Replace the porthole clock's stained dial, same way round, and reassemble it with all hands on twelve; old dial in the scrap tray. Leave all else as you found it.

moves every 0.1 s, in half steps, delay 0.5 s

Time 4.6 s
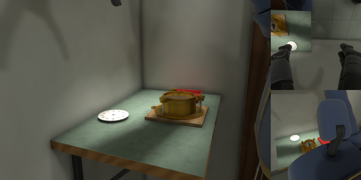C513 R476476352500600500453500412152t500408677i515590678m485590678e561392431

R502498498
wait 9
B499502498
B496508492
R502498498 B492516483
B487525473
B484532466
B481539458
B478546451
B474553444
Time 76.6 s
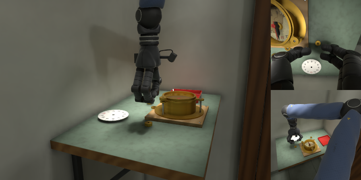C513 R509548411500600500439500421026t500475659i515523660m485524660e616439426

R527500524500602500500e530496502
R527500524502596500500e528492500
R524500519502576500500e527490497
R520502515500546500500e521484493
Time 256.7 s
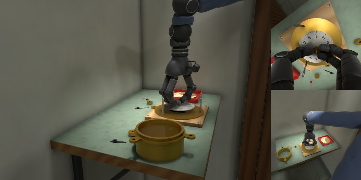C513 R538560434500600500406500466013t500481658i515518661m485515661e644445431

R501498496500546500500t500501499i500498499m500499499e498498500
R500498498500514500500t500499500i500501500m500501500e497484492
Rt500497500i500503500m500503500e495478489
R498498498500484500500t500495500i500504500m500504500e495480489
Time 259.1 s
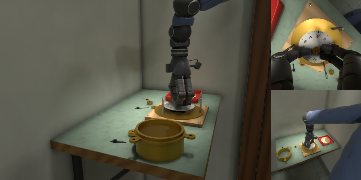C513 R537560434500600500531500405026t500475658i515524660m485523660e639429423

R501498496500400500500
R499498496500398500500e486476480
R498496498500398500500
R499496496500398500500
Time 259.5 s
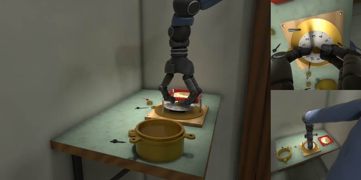C513 R537560434500600501587500451026t500475658i515524660m485523660e636423418

R501496496500400500500e485476478
R502498498500400500500
R500498498500398500500e479474475
R500498498500406500500t500504501i500496500m500496501
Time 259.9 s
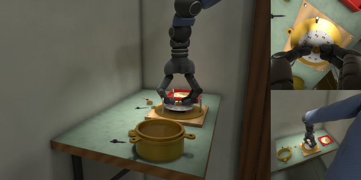C513 R537560434500600500598500522026t500475658i515524660m485523660e633417414

R498498498500442500500t500505501i500495500e493494495
Ri500495500m500495500e507510511
R500498498t500504500i500495500m500494500
Ri500495500m500494500
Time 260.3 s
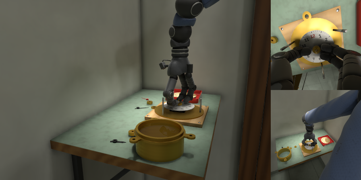C513 R538560434500600500557500582026t500475658i515524660m485523660e629412408

Rt500498500i500500499m500495500
Rt500498499i500500499m500494499
R499498496500506500500m500494499e506514513
R499498496502538500500t500503499i500498499m500497498e525542539
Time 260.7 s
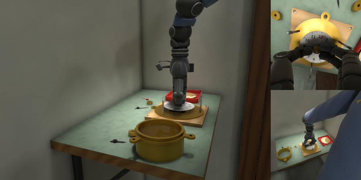C513 R538560434500600500526500597016t500480659i515518660m485518660e629411408

R498498498502574500500t500508497i500494497m500495496
R498498498500594500500t500511494i500490495m500491494
R496498498500600500500t500511494i500490495
R496498499500602500500t500512494i500489495m500491496
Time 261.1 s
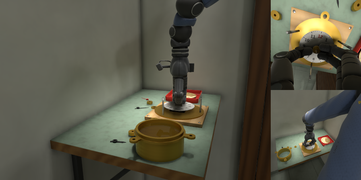C513 R538560434500600500526500596016t500478659i515519660m485515661e630412408

R498498500500602500500e513532524
R498498500500600500500
R500498500500600500500
R500498502500602500500e513532522
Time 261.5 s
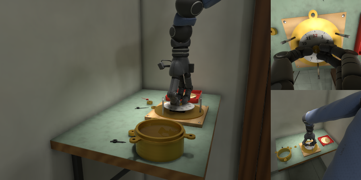C513 R538560433500600500571500570012t500481658i515518660m485513660e635420416

R500498502500602500500
R502498500500604500500e510530519
R502498500500600500500
R504498501502600500500
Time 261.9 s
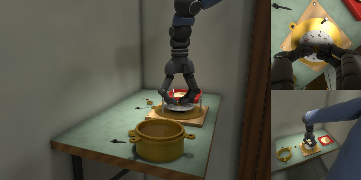C513 R537560433500600500600500505012t500481658i515518661m485512660e638426420

R504498501500602500500e510528517
R504498501500596500500
R504498499500592500500e505512509
R504498499500594500500e503510506
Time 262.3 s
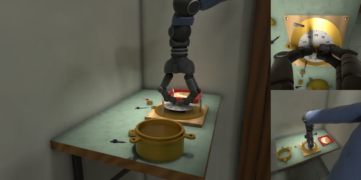C513 R537560434500600500577500436012t500481659i515518661m485512660e640432424

R506498499500596500500
R506498497500598500500e510526513
R506498497500600500500
R507498495500602500500e508526513
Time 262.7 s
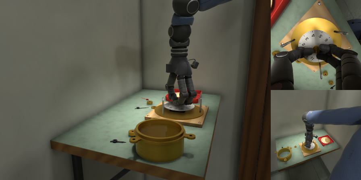C513 R537560434500600500516500401012t500481659i515518661m485512660e641436427

R505498495500602500500
R505498495500602500500
R505498495500602500500e506526513
R503498492500600500500t500513493i500487493m500490495
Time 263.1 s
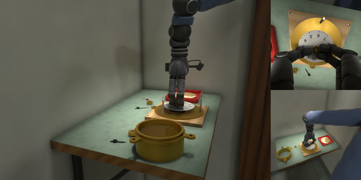C513 R537560434500600500449500414012t500481659i515518661m485512660e642440429

R503500492500600500500e505524511
R501500494500600500500e505524511
R501500494500602500500t500512493
R499500494500576500500t500506497i500494497m500495498e501516508
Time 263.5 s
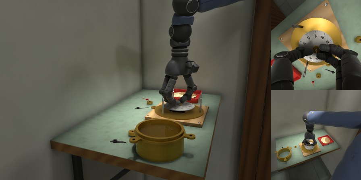C513 R538560434500600500404500471012t500481659i515518661m485513661e644445431

R499500496500534500500t500499500i500499500m500500499e500498500
Rt500498500i500502500m500502500e497480492
R499500496500502500500t500497500i500503500m500503500e497478490
R499496496t500495500i500505500m500504500e497478490
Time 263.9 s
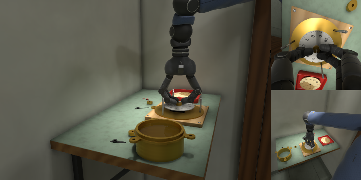C513 R538560434500600501409500542012t500482659i515519661m485513661e645449433

R499490496t500494500i500506500m500511500e500476488
R499474496t500496500i500503499e498462482
R498456498m500506500e501454476
R498456498i500499499e504466482
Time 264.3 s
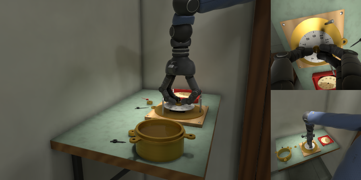C513 R538560434500600501423500564014t500481659i515519661m485514660e644446432

Rm500499500
hold
hold
R498496498
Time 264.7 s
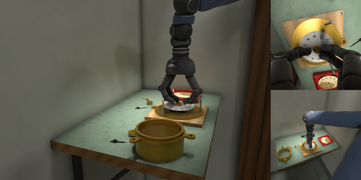C513 R538557434500600501423500564027t500475659i515524661m485524661e643438428

hold
hold
hold
R491478491500494500500t500505500i500495500m500495500
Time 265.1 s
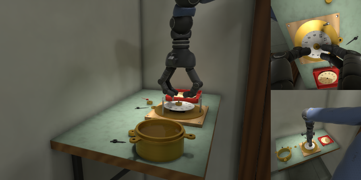C513 R538553434500600500423500564027t500474659i515524660m485524661e644436427

R476460479500486500500
R451460456500466500500
R427478436500444498500t500500499i500499499m500498499e428474483
R411492424500426498500t500504498i500496499m500496498e408474478
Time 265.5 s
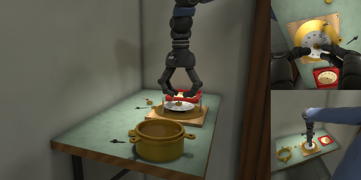C513 R538553434500600501423500564027t500474659i515524660m485523661e644436427

R407496422500414500500t500500499i500499499m500498499e407474474
R413498424500408500500t500504498i500496498m500495498e411478473
R413498424500404500500t500500501i500501501m500501501e409478468
R413500424498404500500m500502501e410480464
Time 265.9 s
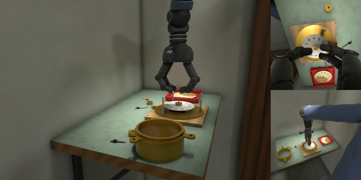C513 R531547428500600500413500549018t500479659i515519660m485519660e635431424

R413500426498404500500e410480460
R417514427500404500500e410488460
R416530429500406502500e408498462
R422550434500412502500e407510468
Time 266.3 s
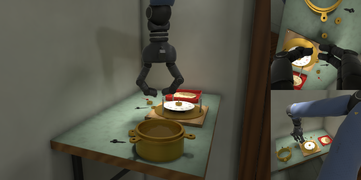C513 R510546410501600501402501480012t500482657i515516659m485515659e615425417

R433562443500424502500e414520475
R447560453500442502500
R462550465500460502500
R478534479500478502500
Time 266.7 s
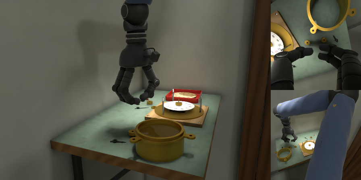C513 R494549397501600501431501427014t500481658i515518660m485518660e594421408

R489522491500490502500
R497510496
R499502496500500500500
R500496498
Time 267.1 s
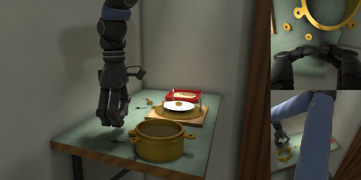C513 R480562386501600500477501403014t500481658i515518660m485518660e579425403

hold
hold
hold
hold
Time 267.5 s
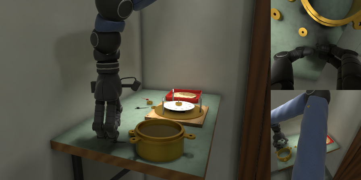C513 R479565384500600500482500402014t500481658i515518660m485518660e576427403

R501510494500502500500
R501520490
R499522492500502500500
R499518496
R500512498
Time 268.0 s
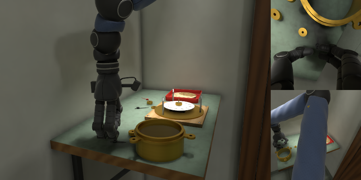C513 R479565384500600500482500402014t500481658i515518660m485518660e576427403

R500508498e498504502
Re498500500
hold
hold
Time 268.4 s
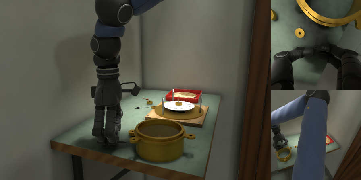C513 R479569383500600500480500402014t500481658i515518660m485518660e575430404

Rt500505500i500495500m500495500
hold
Ri500495500m500495500
Rt500503500i500495500m500495500
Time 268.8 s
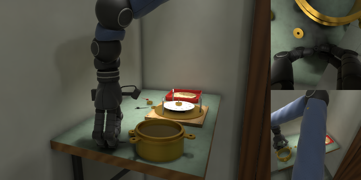C513 R479571383500600500480500402014t500481658i515518660m485518660e574430404

Rt500498500i500500501m500495500
Rm500495500
Rt500501499i500499499m500501500
Rt500503499i500497499m500500499
hold
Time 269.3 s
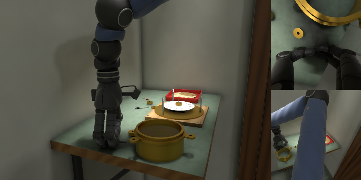C513 R479570383500600500480500402005t500485659i515514660m485512660e574430404

hold
R500496498
R500492498
R500486498
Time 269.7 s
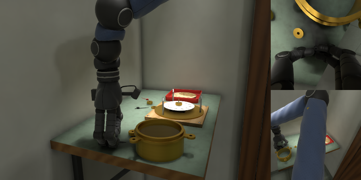C513 R479571383500600500480500402004t500484658i515513660m485509660e574430404

R500480498
R500480498
R500484498
R498490498
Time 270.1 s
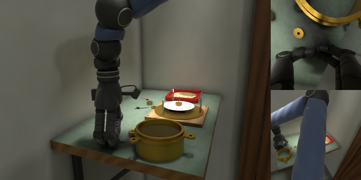C513 R479570383500600500480500402004t500485658i515513661m485509659e575430404

hold
hold
R500498498
hold
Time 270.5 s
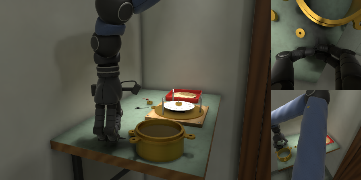C513 R479567383500600500480500402004t500485658i515513661m485509659e576428403

R502482500500492500500
R506454503500478500500
R515426510500454500500e536442472
R528408520500426500500e552422458
R542416534500410500500e562422459
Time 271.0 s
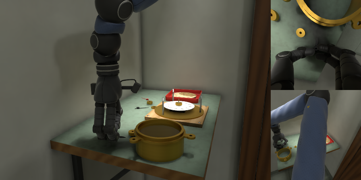C513 R479566383500600500480500402004t500485658i515513661m485509659e576428403

R557444545500406500500e564438472
R566474555500406498500e559454483
R566492555500408498500e552464486
R564496552500408500500e546468486
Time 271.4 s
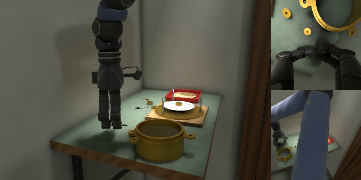C513 R482553386500600500512500401004t500485658i515513661m485509659e583416398

R562498550500406500500e540470483
R560498550500408500500e535472480
R560498550500406498500
R562498550502408498500
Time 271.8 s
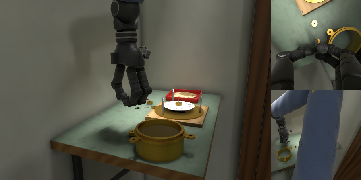C513 R495546397500600500572500430004t500485658i515513661m485509659e596405393

R562498548502408500500e527476479
R562498550500410500500e518470466
R562498552500410500500e512474465
R562498550500416500500i500496498e513482477
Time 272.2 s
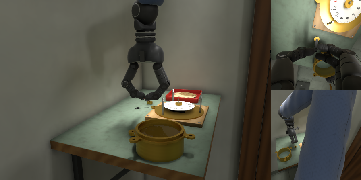C513 R508546408500600500600500491004t500485658i515513661m485509659e604398388

R564500552502420500500
R564502552502424500500e526496505
R556514547500434498500e536516535
R549526541500444498500e540530553
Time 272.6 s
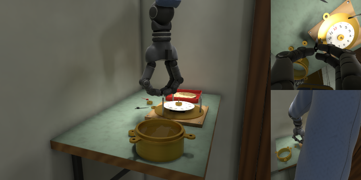C513 R522546419500600500584501554004t500485658i515513661m485509659e609392381

R533532526500462498500e530532552
R513524508502482500500e514524536
R500512498e501514520
Re499508510
